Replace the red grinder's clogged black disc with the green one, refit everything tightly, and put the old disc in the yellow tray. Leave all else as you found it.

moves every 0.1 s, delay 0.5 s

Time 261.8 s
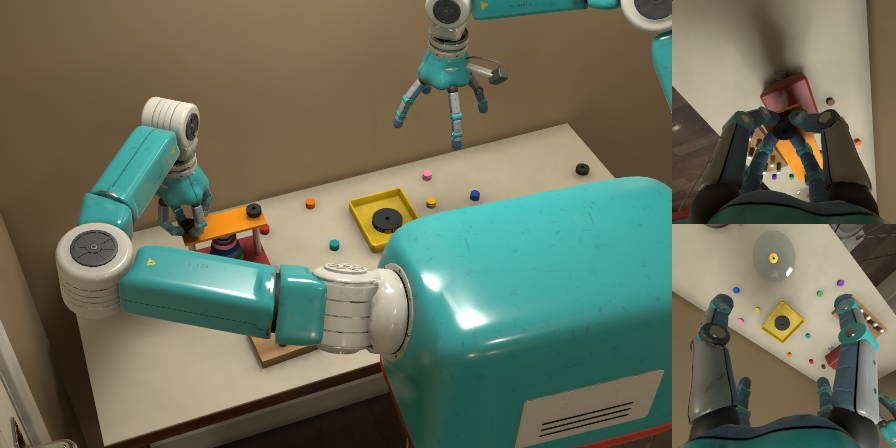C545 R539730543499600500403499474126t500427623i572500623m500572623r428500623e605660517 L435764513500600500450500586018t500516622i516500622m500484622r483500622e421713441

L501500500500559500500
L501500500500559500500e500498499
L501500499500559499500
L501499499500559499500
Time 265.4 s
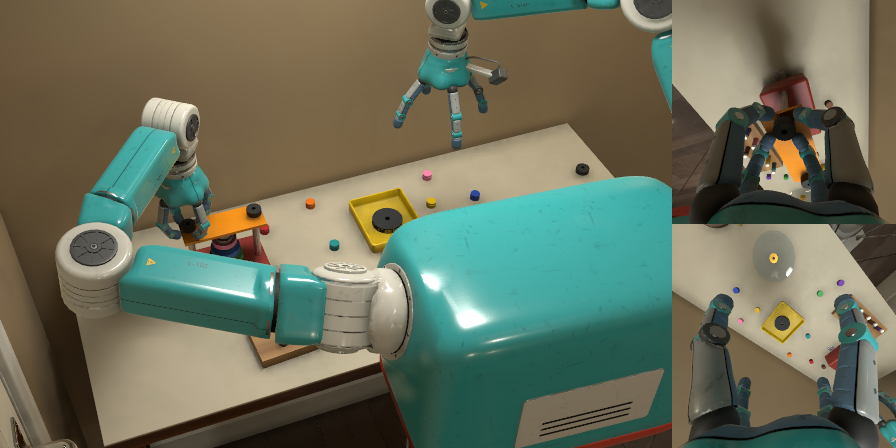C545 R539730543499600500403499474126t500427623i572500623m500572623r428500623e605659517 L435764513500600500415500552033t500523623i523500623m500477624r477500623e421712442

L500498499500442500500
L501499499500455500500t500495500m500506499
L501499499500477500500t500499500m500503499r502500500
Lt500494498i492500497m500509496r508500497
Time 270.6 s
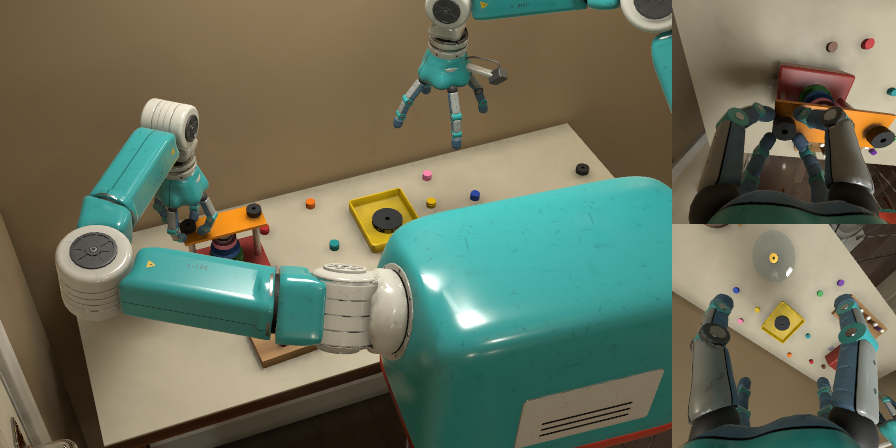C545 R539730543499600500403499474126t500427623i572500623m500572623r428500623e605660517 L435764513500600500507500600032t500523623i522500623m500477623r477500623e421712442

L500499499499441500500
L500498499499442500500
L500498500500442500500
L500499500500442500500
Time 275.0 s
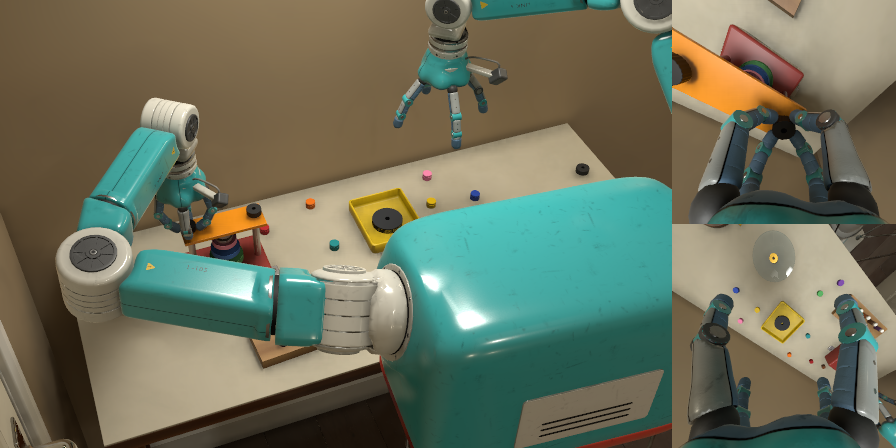C545 R539730543499600500403499474126t500427623i572500623m500572623r428500623e605660517 L435764513500600500526500403023t500519623i519500623m500482623r482500622e421714442

L500499500500442500500i502500501r498500501e500497498
L500498499500442500500t500501500
L501498499500442500500t500501500m500499500
L501499499500441500500
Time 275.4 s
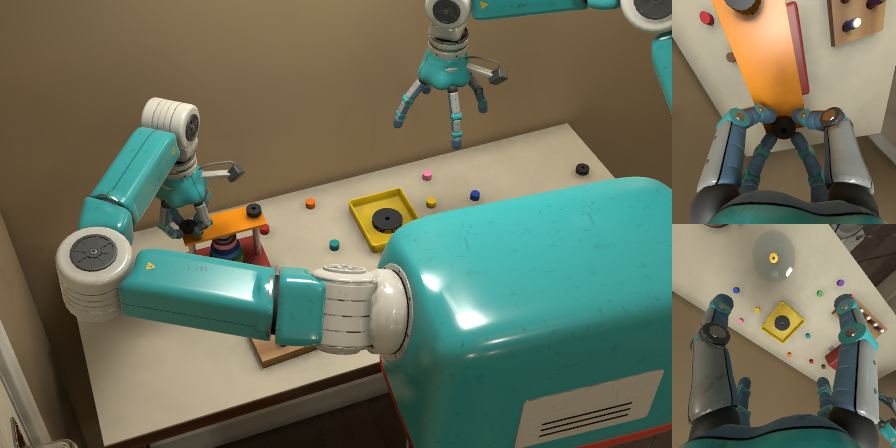C545 R539730543499600500403499474126t500427623i572500623m500572623r428500623e605660517 L435764513500600500590500457029t500521623i521500622m500479622r479500622e421714442

L500499499500442500500
L500499499500442500500
L500498499500442500500i501500500
L500498500500441500500
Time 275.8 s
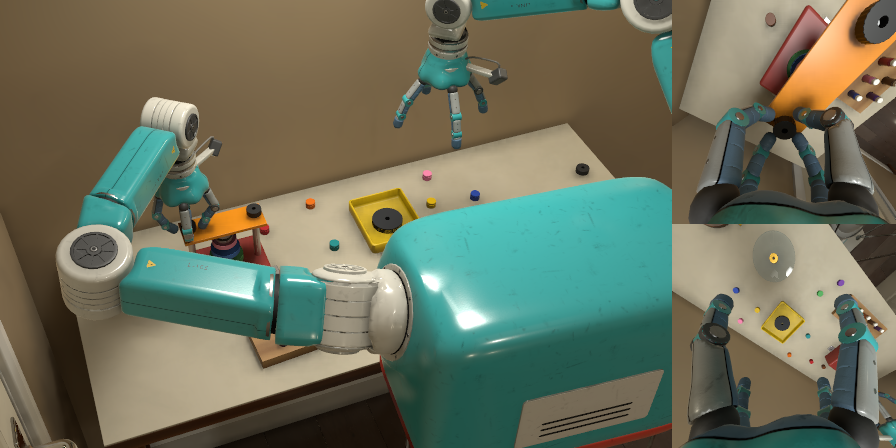C545 R539730543499600500403499474126t500427623i572500623m500572623r428500623e605660517 L435764513500600500586500550032t500523623i522500623m500477623r477500623e421713442

L500499500499441500500
L501499499499442500500e501495502
L501499499500442500500
L500498499500442500500
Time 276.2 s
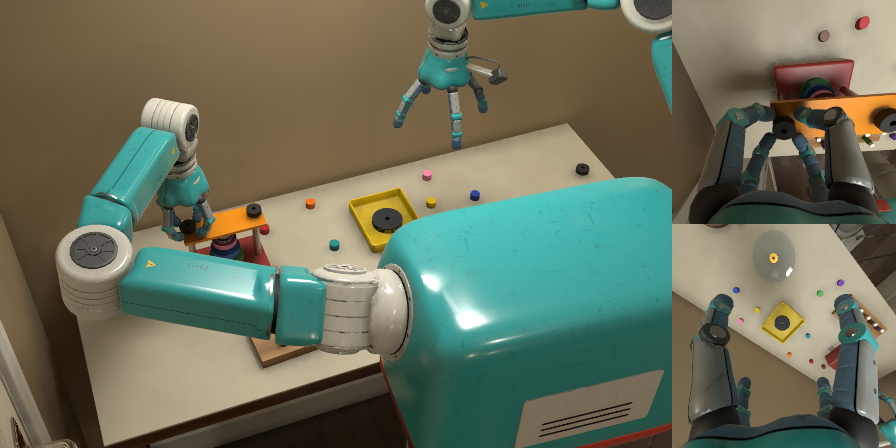C545 R539730543499600500403499474126t500427623i572500623m500572623r428500623e605660517 L435764513500600500528500596033t500523623i523500623m500477623r477500623e421713441

L500499499500442500500
L500499499500442500500
L500499499499442500500
L500498499499442500500
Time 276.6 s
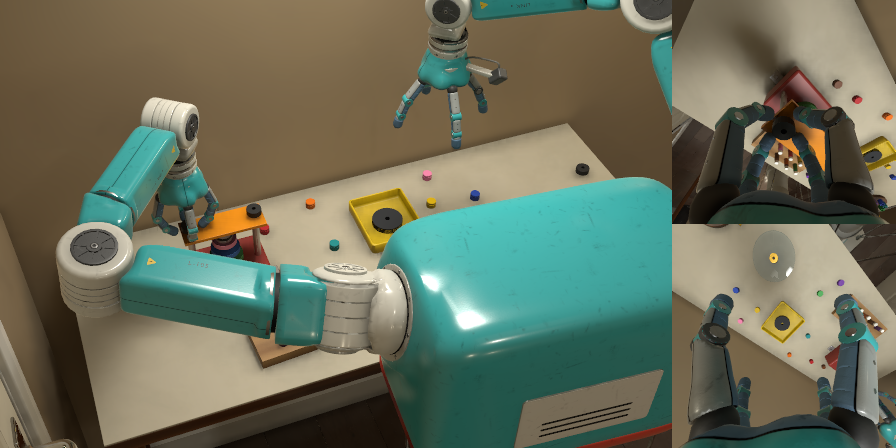C545 R539730543499600500403499474126t500427623i572500623m500572623r428500623e605660517 L435764513500600500444500583033t500523623i523500623m500477623r477500623e422712442

L501498500500442500500
L501499499500441500500t500495500i496500500m500505500r504500500
L500499499500441500500
L500498499500455500500t500495500i496500500m500505500r505500500
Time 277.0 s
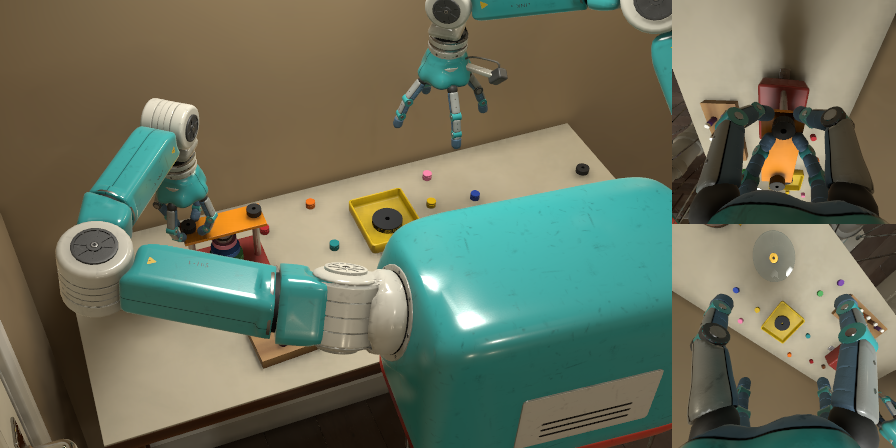C545 R539730543499600500403499474126t500427623i572500623m500572623r428500623e605660517 L435764513500600500400500500033t500523623i523500623m500477623r477500623e422711441

L500498500500478500500t500496500i495500500m500504500r505500500
Lt500496498i496500498m500505498r504500498
Lt500491495i488500494m500513493r512500494
Lt500486492i481500489m500520488r519500489
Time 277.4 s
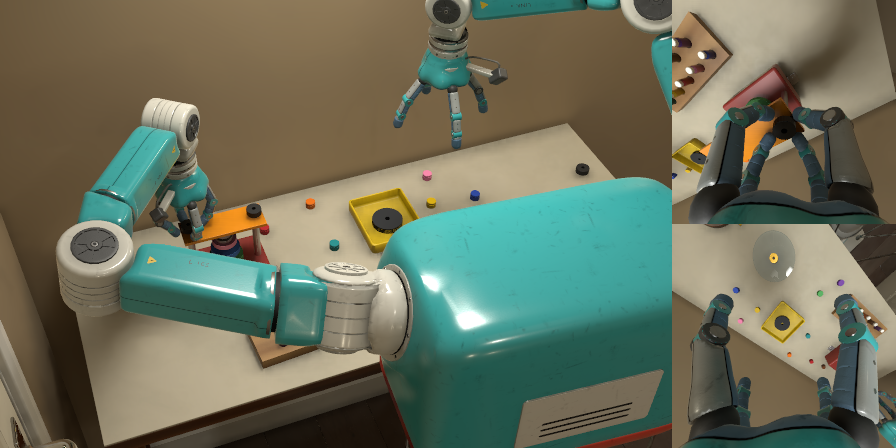C545 R539730543499600500403499474126t500427623i572500623m500572623r428500623e605660517 L435764513500600500434500425025t500519623i520500623m500480623r480500623e422711441

L500498499500513500500t500485492i480500489m500521488r519500489
L501498499500536500500
L500498499500552500500
L500498499500558500500
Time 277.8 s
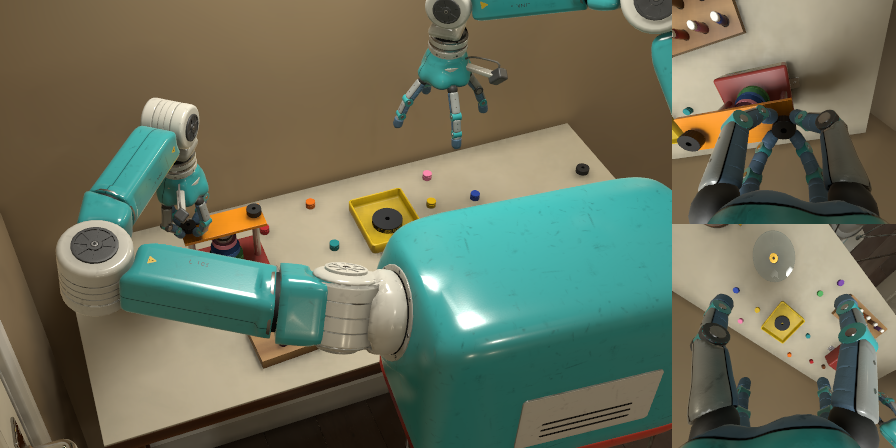C545 R539730543499600500403499474126t500427623i572500623m500572623r428500623e605660517 L435764513500600500442500418021t500517623i518500622m500483623r483500622e422711441

L500498499501558500500e500499499
L500498499501559500500
L500497499501558500500
L500497499500558500500
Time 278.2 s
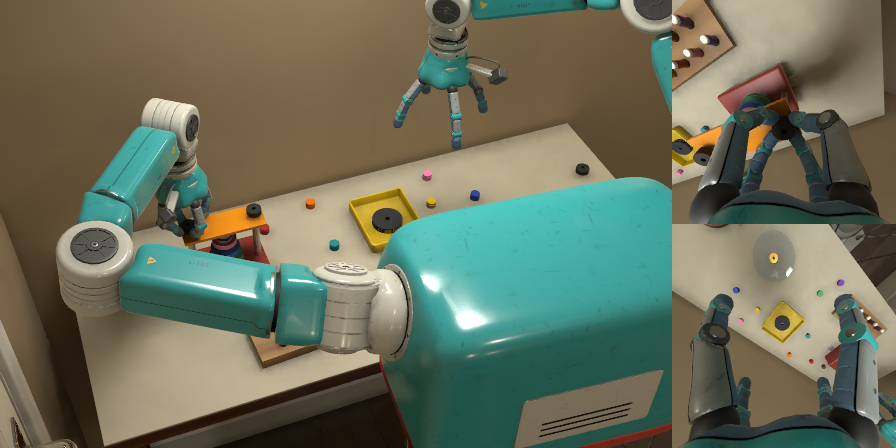C545 R539730543499600500403499474126t500427623i572500623m500572623r428500623e605660517 L435764513500600500412500452019t500516622i517500622m500484622r484500622e422712442

L500498499500558500500
L500498499501559500500
L500497499501559500500
L500497499501559500500e500499499
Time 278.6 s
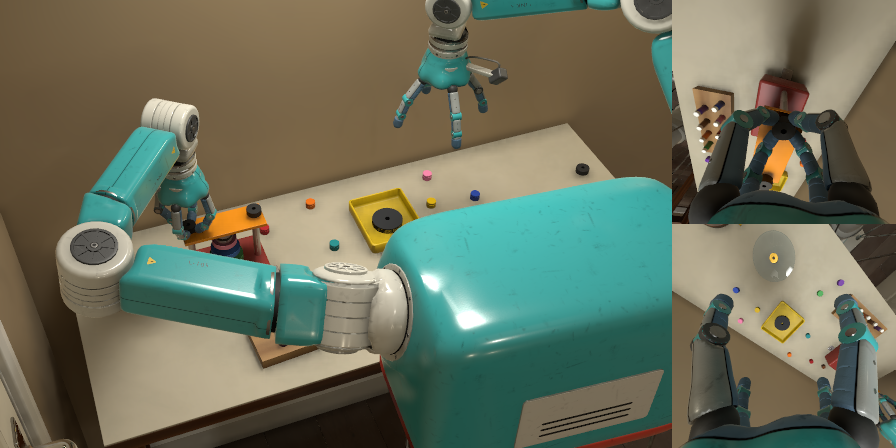C545 R539730543499600500403499474126t500427623i572500623m500572623r428500623e605660517 L435764513500600500407500536019t500516622i516500622m500484622r484500622e421712441

L500498500500559500500
L500497500500558500500
L500497499501558500500
L500497499501559500500
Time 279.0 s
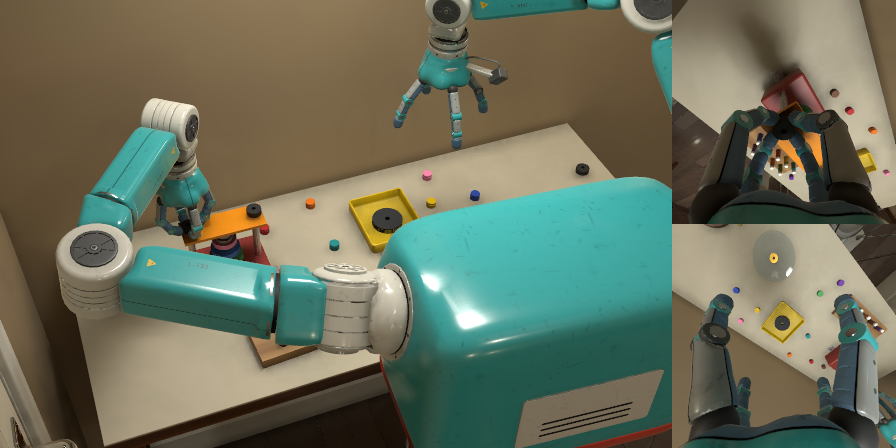C545 R539730543499600500403499474126t500427623i572500623m500572623r428500623e605660517 L435764513500600500467500594019t500516622i516500622m500484622r484500622e421713441

L500497500501558500500
L500497500500558500500e500499500
L500497500500558500500
L500497500501558500500
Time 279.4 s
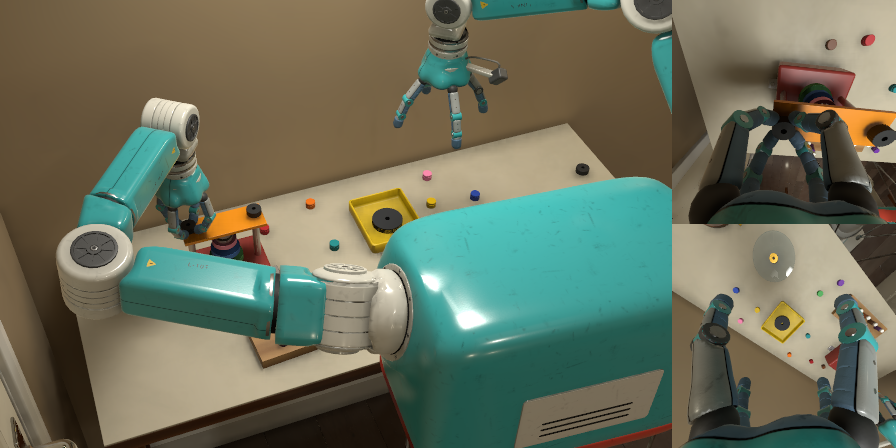C545 R539730543499600500403499474126t500427623i572500623m500572623r428500623e605660517 L435764513500600500551500586019t500516622i516500622m500484622r484500622e421713442

L500497500501559500500
L500497500501558500500
L500497500500558500500
L500497500500558500500
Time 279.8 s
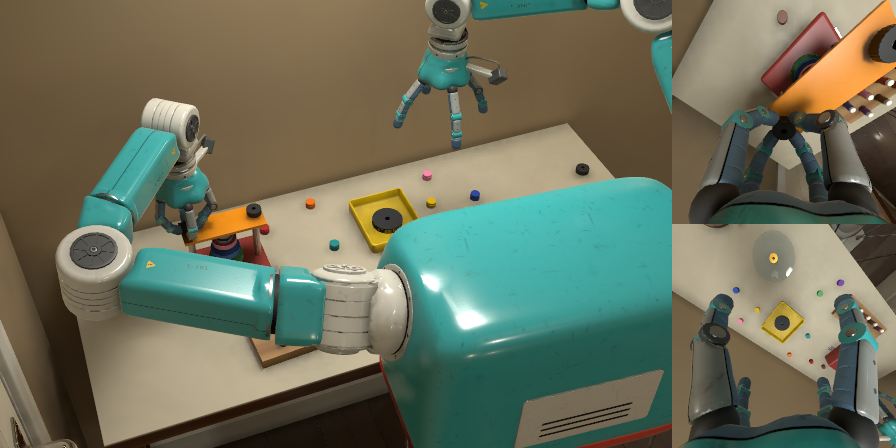C545 R539730543499600500403499474126t500427623i572500623m500572623r428500623e605660517 L435764513500600499599500517019t500516622i516500622m500484622r484500622e421714442

L500497500500558500500t500492496i491500495m500510495r510500495
L500497499501558500500t500499500i499500500m500501500r501500500e500499499
L500497499501532500500t500501500i501500500m500499500r498500500
L501498500500487500500t500503500i502500500m500498500r497500500
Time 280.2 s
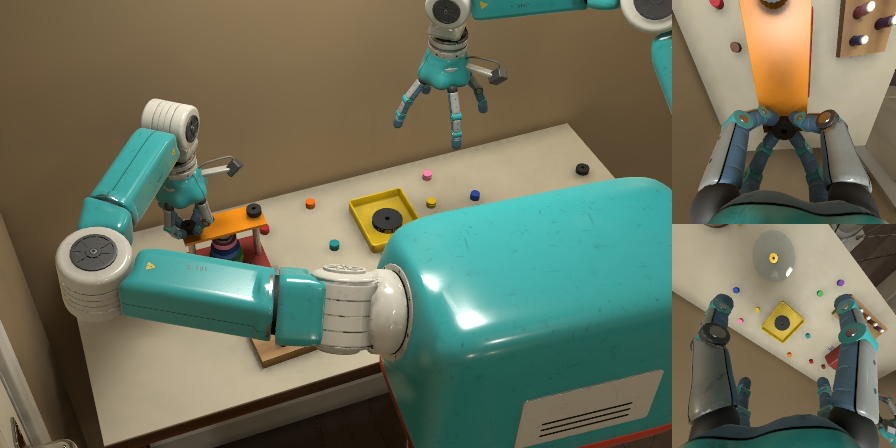C545 R539730543499600500403499474126t500427623i572500623m500572623r428500623e605660517 L435764513500600500576500435019t500516622i516500622m500484622r484500622e421714442

L501498500499454500500t500503499i502500499m500497499r497500499
L500498499499443500500r498500500
L500499499500441500500i501500500m500498500
L501499499500442500500t500501501i501500501m500498501r499500501
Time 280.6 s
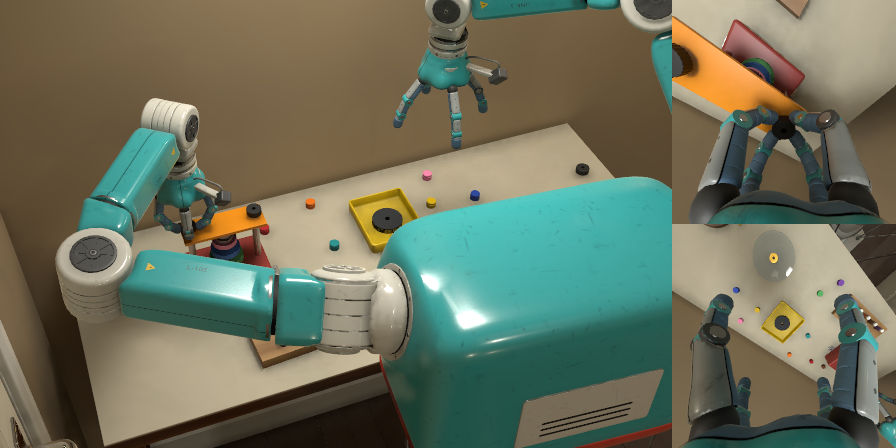C545 R539730543499600500403499474126t500427623i572500623m500572623r428500623e605659517 L435764513500600500514500401022t500518623i518500622m500482623r483500622e421714441

L501499499500442500500t500502501i502500501m500498501r498500501
L500499499500442500500i502500501m500498501r498500501e501494500
L500499499500442500500i502500501r498500501
L501498499500442500500t500501500m500498500
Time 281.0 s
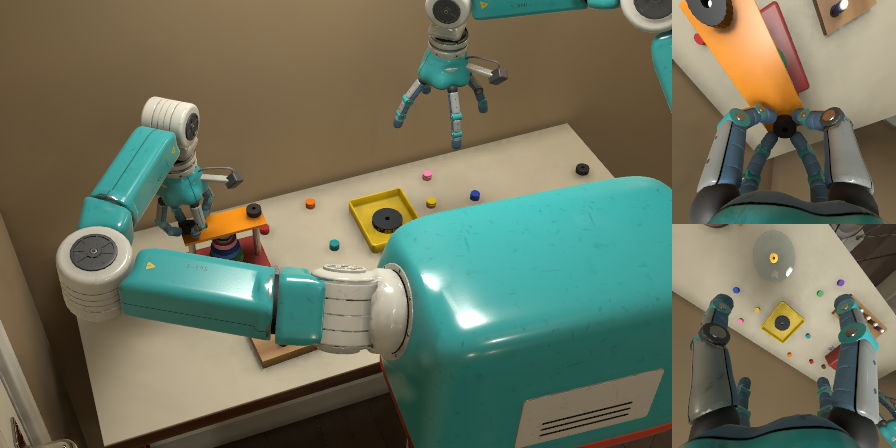C545 R539730543499600500403499474126t500427623i572500623m500572623r428500623e605659517 L435764513500600500579500438027t500521622i520500622m500480622r480500622e421714442

L501499499500442500500
L500499499500442500500i501500500m500499500r499500500
L500499499500442500500
L500498499500441500500
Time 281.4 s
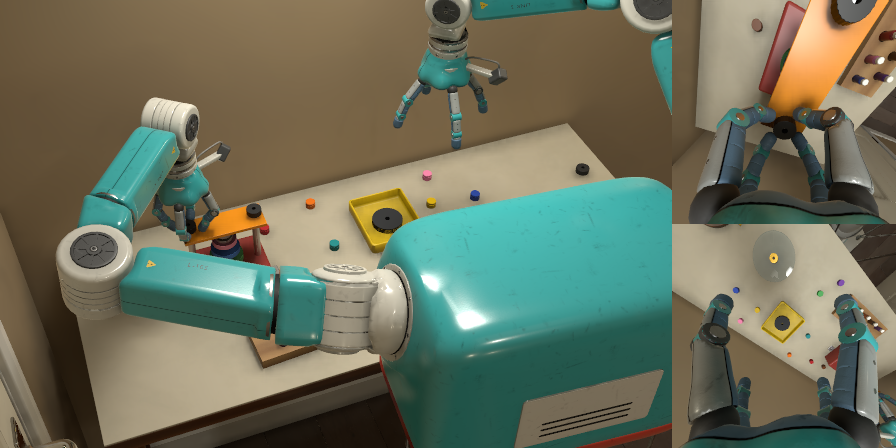C545 R539730543499600500403499474126t500427623i572500623m500572623r428500623e605660517 L435764513500600500598500520031t500523623i522500623m500478623r478500623e421713442

L500498500500441500500
L500498500499442500500
L500499499499442500500
L501499499500442500500
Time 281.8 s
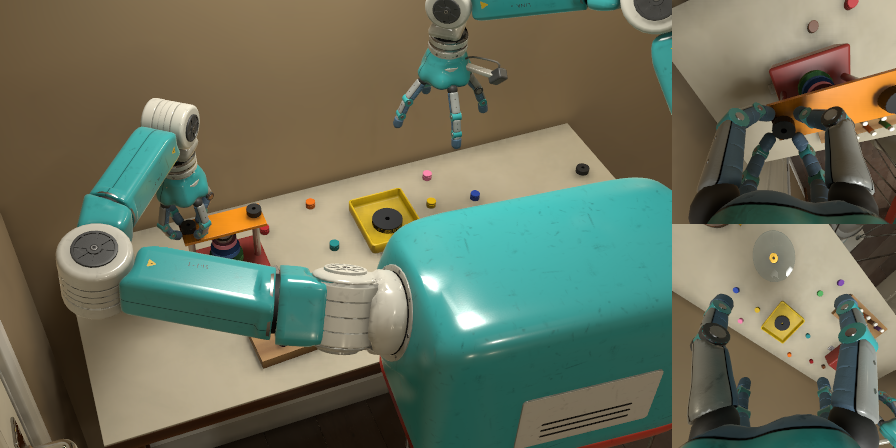C545 R539730543499600500403499474126t500427623i572500623m500572623r428500623e605660517 L435764513500600500548500588033t500523623i523500623m500477623r477500623e421713441

L501499499500442500500
L500499499500442500500
L500498500500441500500
L500498500499441500500
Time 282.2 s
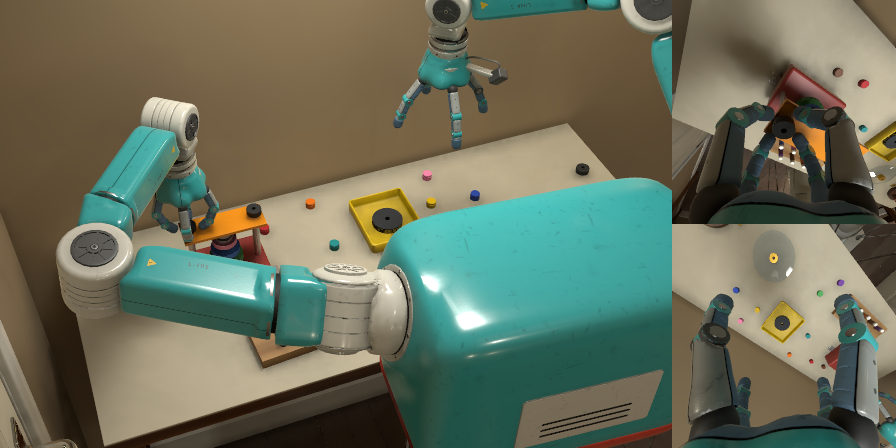C545 R539730543499600500403499474126t500427623i572500623m500572623r428500623e605660517 L435764513500600500454500589033t500523623i523500623m500477623r477500623e421713442

L500499499499442500500e500497500
L500499499500442500500
L500498499500442500500t500495500i495500500m500505500r505500500
L501499499499442500500
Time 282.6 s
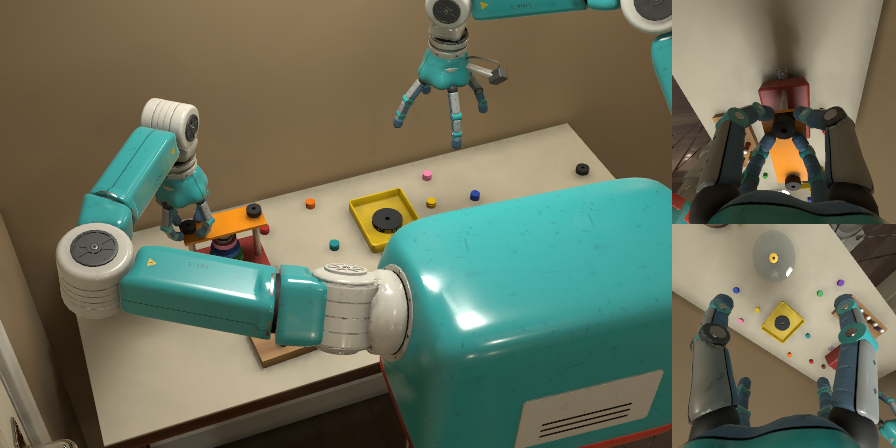C545 R539730543499600500403499474126t500427623i572500623m500572623r428500623e605660517 L435764513500600500405500532033t500523623i523500623m500477623r477500623e421712441

L500499499499455500500t500495500i495500500m500505500r505500500
L500499499500477500500t500499500i499500500m500501500r502500500
Lt500495498i493500497m500507497r508500497
Lt500490495i486500493m500514493r514500493
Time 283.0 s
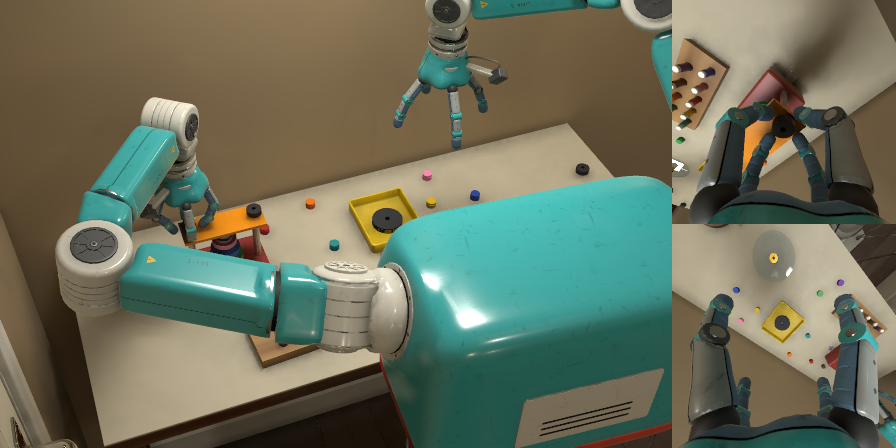C545 R539730543499600500403499474126t500427623i572500623m500572623r428500623e605659517 L435764513500600500414500449031t500522623i522500623m500477623r478500623e422711441

Li486500493r514500493
L501498500500513500500t500486493i479500489m500520489r521500488
L501498499500536500500t500481489i473500483m500526483r527500482
L500498499501553500500t500480488i472500482m500527482r528500481
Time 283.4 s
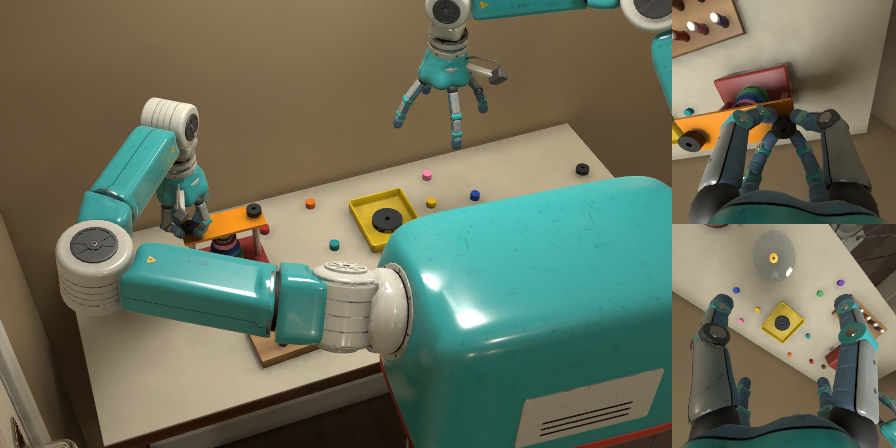C545 R539730543499600500403499474126t500427623i572500623m500572623r428500623e605659517 L435764513500600500442500418023t500518623i518500623m500482623r482500623e422711441

L500498500501558500500m500528482
L500498500501558500500i472500481m500528481r529500480e501498502
L500498499500558500500t500480487i471500480m500529480
L500497499500559500500t500479487i470500479r529500479
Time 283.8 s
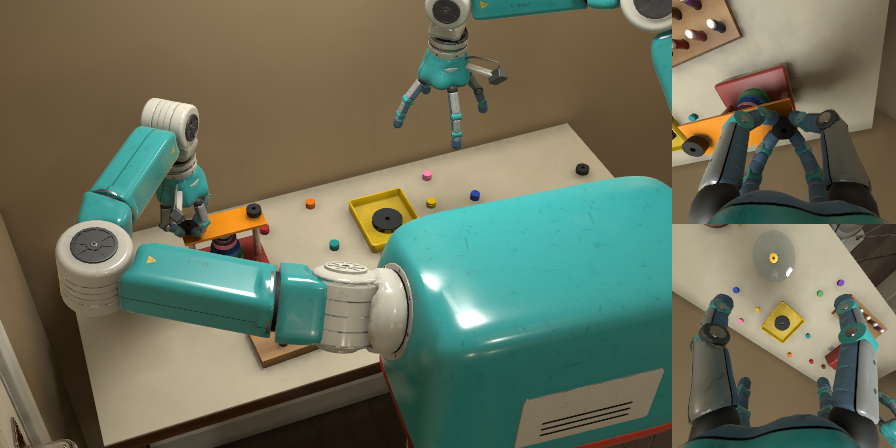C545 R539730543499600500403499474126t500427623i572500623m500572623r428500623e605659517 L435764513500600500424500435018t500516622i516500622m500484622r484500622e422712442

L500498499501559500500t500478486i469500478m500531478r531500477
L500497499501559500500t500478485i468500477m500532477r532500476
L500497499501559500500t500477485i468500476m500532476r532500475
L500497499501558500500t500476483i466500474m500534474r534500473
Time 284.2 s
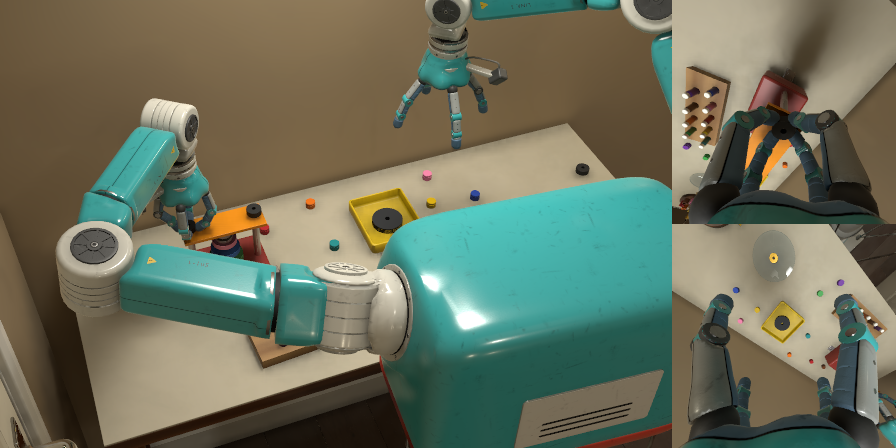C545 R539730543499600500403499474126t500427623i572500623m500572623r428500623e605660517 L435764513500600500401500515018t500515622i516500622m500484622r485500622e422711442

L500497499501558500500
L500497499500558500500
L500497499500558500500
L500497499501559500500e500499500
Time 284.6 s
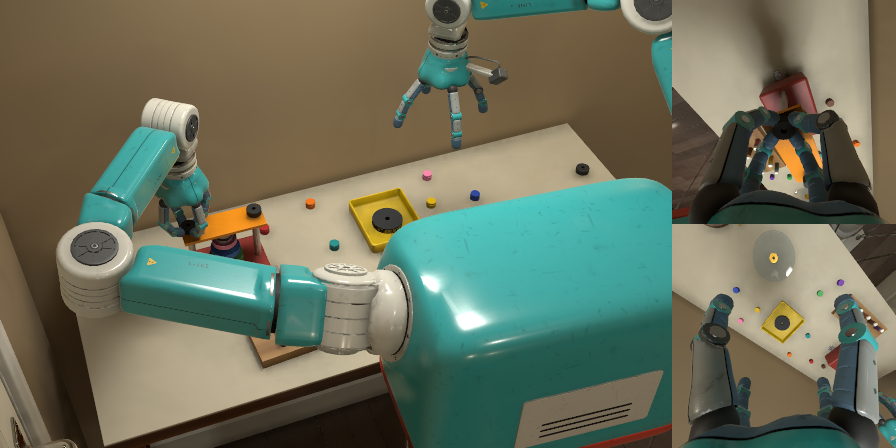C545 R539730543499600500403499474126t500427623i572500623m500572623r428500623e605660517 L435764513500600500449500586018t500515622i516500622m500484622r485500622e422712442

L500497499501558500500
L500497499501558500500
L500497500501558500500
L500497500500559500500
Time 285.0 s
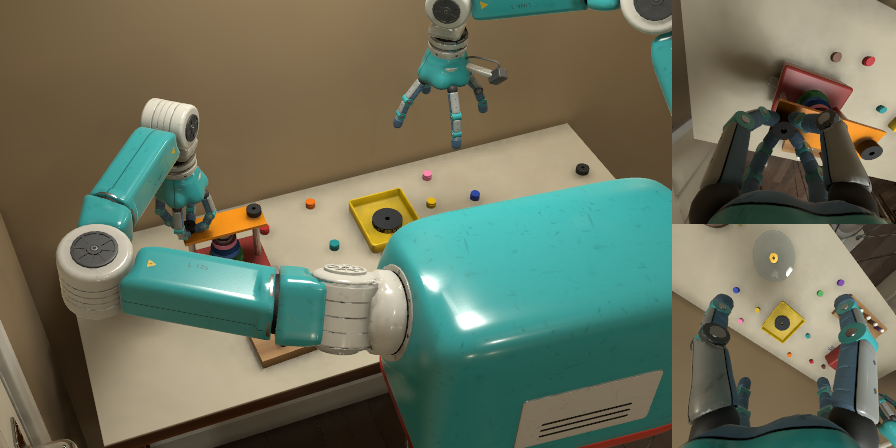C545 R539730543499600500403499474126t500427623i572500623m500572623r428500623e605660517 L435764513500600499532500595018t500515622i515500622m500484622r484500622e421713442

L500497499500558500500
L500497500501558500500
L500497500501559500500e500497498
L500497500501559500500
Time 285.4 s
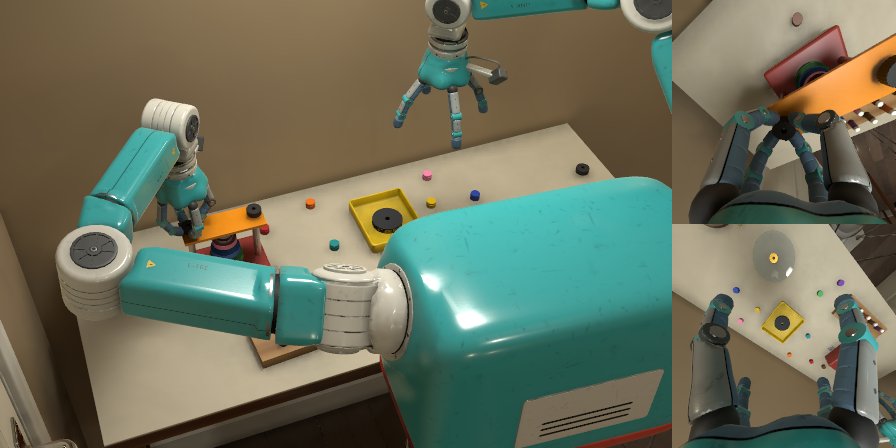C545 R539730543499600500403499474126t500427623i572500623m500572623r428500623e605660517 L435764513500600500593500537017t500515622i515500622m500484622r484500622e421714442

L500497500500559500500
L500497500500559500500
L500497500500559500500
L500497500501547500500
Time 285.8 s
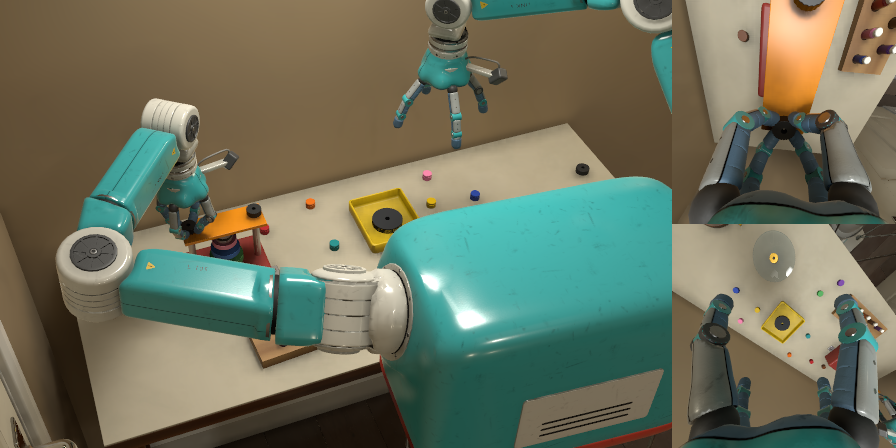C545 R539730543499600500403499474126t500427623i572500623m500572623r428500623e605660517 L435765513500600500588500453017t500515622i516500622m500484622r485500622e421714442

L500497500501524500500
hold
hold
Lt500481488i473500481m500527482r528500481
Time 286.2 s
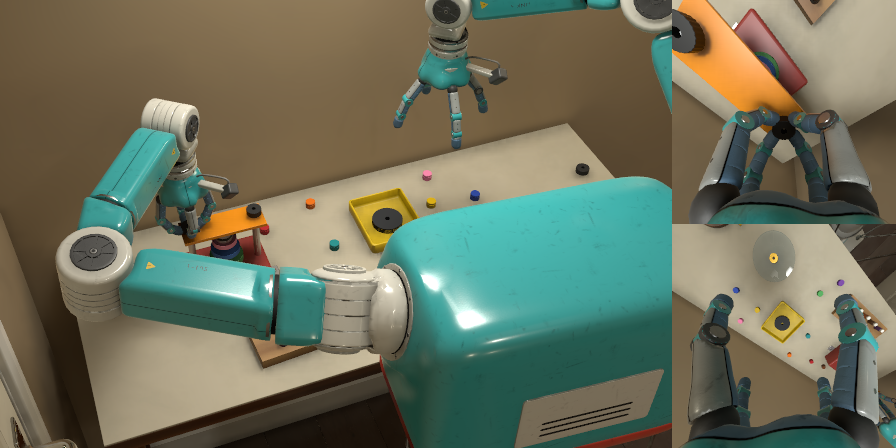C545 R539730543499600500403499474126t500427623i572500623m500572623r428500623e605660517 L435765513500600500522500402018t500515622i516500622m500484622r485500622e421715442

L500497500500502500500t500493497i490500495m500510495r511500495
Lt500501500i501500500m500499500r499500500
L500497500t500502500i502500500m500498500r498500500
Lt500503500i502500500m500497500r497500500
L501497499t500502499i502500499
L501494499m500498500r498500500
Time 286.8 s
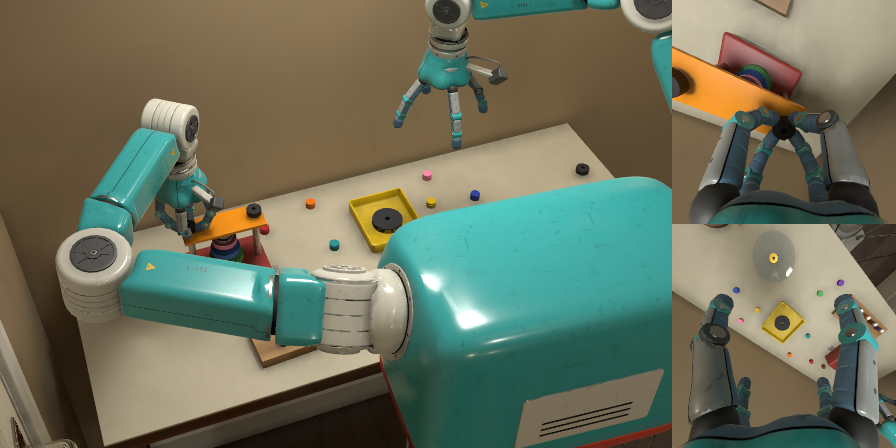C545 R539730543499600500403499474126t500427623i572500623m500572623r428500623e605660517 L435764513500600500503500400019t500516622i516500622m500484622r484500622e421715442

L501491499r498500500
L500485499t500501500i502500500m500498500r497500500
L501479497t500502501i502500501m500497501
L507477491i502500501r498500500
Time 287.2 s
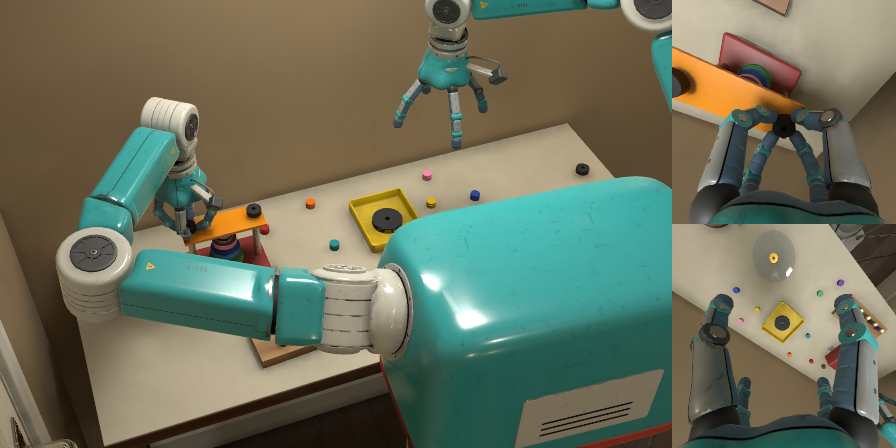C545 R539730543499600500403499474126t500427623i572500623m500572623r428500623e605660517 L435764513500600500502500400025t500520623i519500622m500481622r481500623e421715442

L514477482t500502501i502500501m500498501r498500501
L521477472
L526478466t500505500i505500500m500495500r495500500
L523484471t500513500i513500500m500487500r487500500
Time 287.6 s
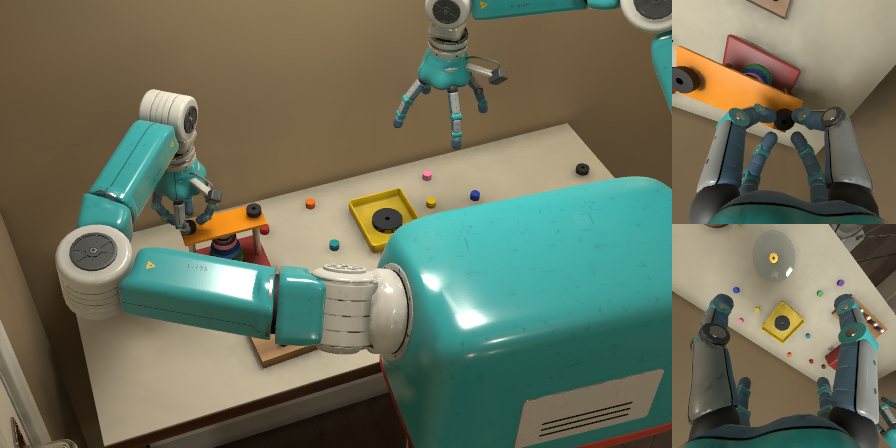C545 R539730543499600500403499474126t500427623i572500623m500572623r428500623e605660517 L435758513500600500501500400029t500521622i521500622m500479622r479500623e421713442

L516490480499500500500t500520500i521500500m500479500r479500500
L510494487t500525500i526500500m500474500r474500500
L506496492t500527500i528500500m500472500r472500500
L504497495t500527500i529500500m500471500r471500500
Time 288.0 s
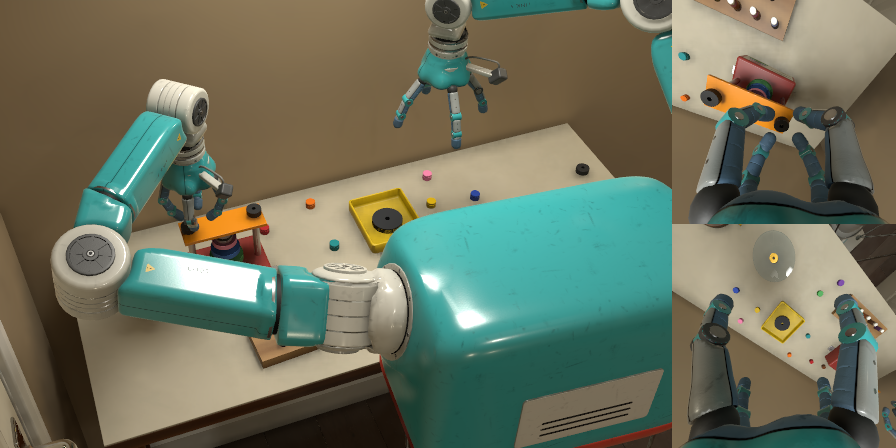C545 R539730543499600500403499474126t500427623i572500623m500572623r428500623e605660517 L443749502500600500501500400033t500524623i523500623m500477623r476500623e422705433

L502498497t500522499i524500499m500476499r477500499
Lt500513499
L500499499i506500499r494500499
Lm500498500
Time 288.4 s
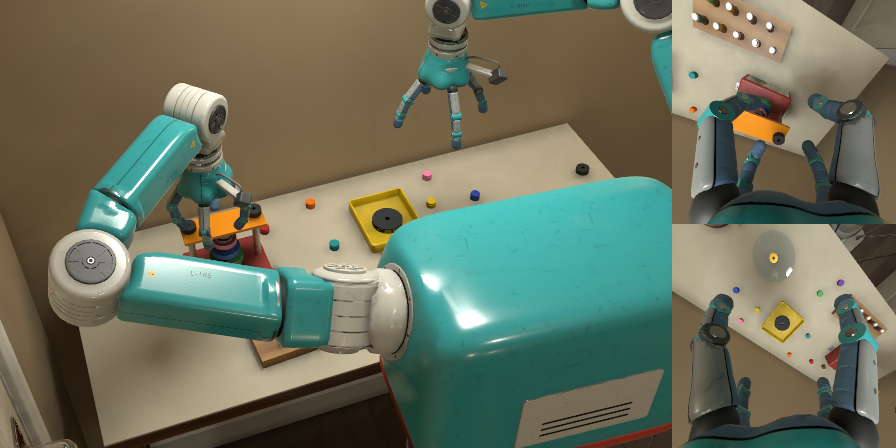C545 R539730543499600500403499474126t500427623i572500623m500572623r428500623e605660517 L449746496500600500501500400095t500555624i554500624m500447624r446500624e424702429

hold
hold
hold
hold
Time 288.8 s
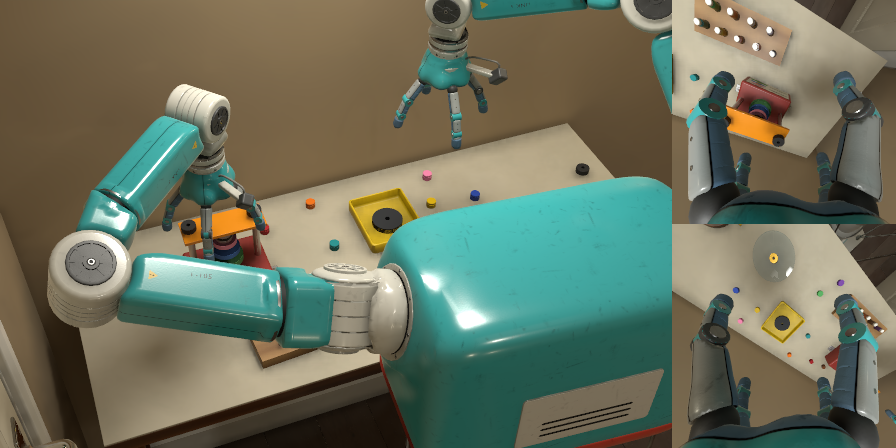C545 R539730543499600500403499474126t500427623i572500623m500572623r428500623e605660517 L449746495500600500501500400126t500572623i572500623m500428623r428500623e424701428

hold
hold
hold
hold
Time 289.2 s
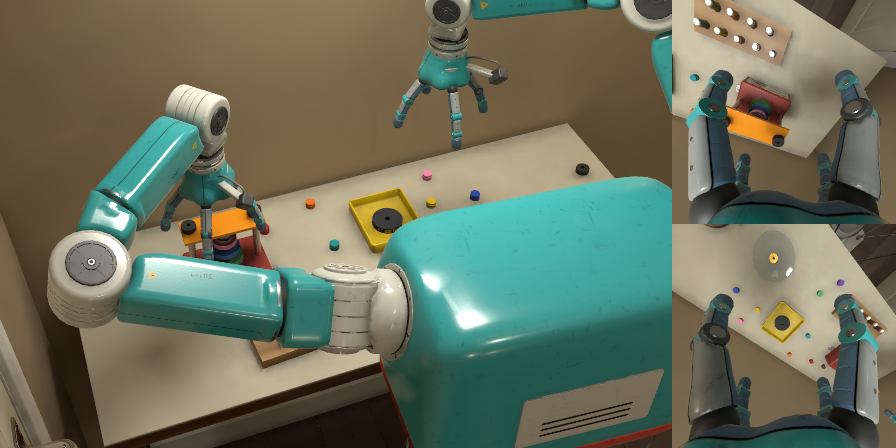C545 R539730543499600500403499474126t500427623i572500623m500572623r428500623e605660517 L449746495500600500501500400126t500573623i573500623m500427623r427500623e424701428

hold
hold
hold
hold
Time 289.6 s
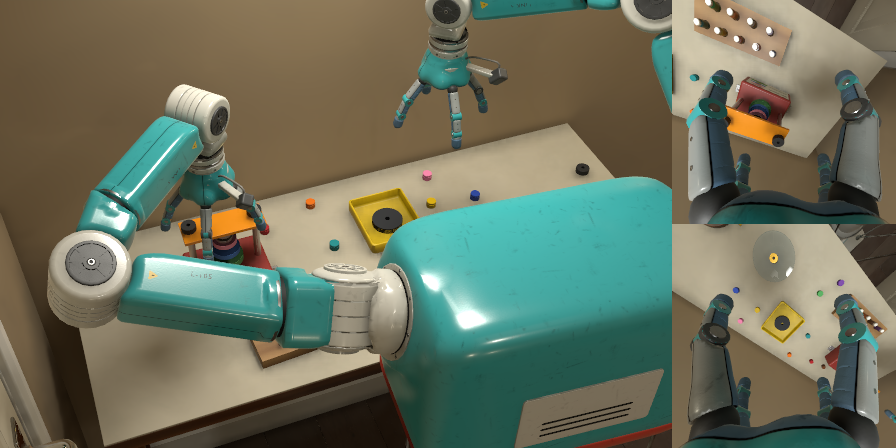C545 R539730543499600500403499474126t500427623i572500623m500572623r428500623e605660517 L449746495500600500501500400126t500573623i573500623m500427623r427500623e424701428

hold
hold
hold
hold
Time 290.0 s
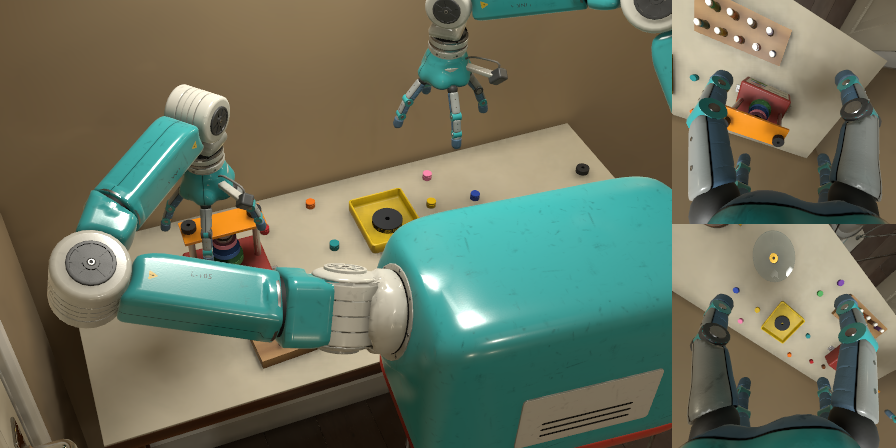C545 R539730543499600500403499474126t500427623i572500623m500572623r428500623e605660517 L449746495500600500501500400126t500573623i573500623m500427623r427500623e424701428

done
